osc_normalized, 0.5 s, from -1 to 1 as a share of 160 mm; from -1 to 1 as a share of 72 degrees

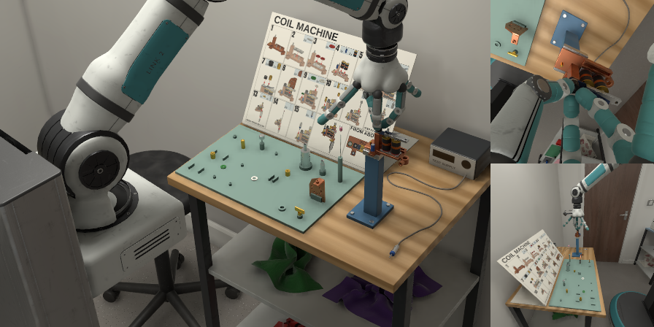R 670 -120 250, -1 0 -100, -38 -92 0, 6, tips 0 -10 147, 112 -37 130, 7 8 147, -7 9 147, -111 -36 131. Base. Camera -444 -944 1162, 54 60 -59, 71 -70 -6

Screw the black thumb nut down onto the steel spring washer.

[-0.001, -0.001, 0.002, -0.001, 0.001, 0.779, 0.93, 0.000, 0.000, 0.000, 0.000, 0.000, 0.000, 0.000, 0.000, 0.000, 0.000, 0.000, 0.000, 0.000, 0.000, 0.000, 0.000, 0.000, 0.000]
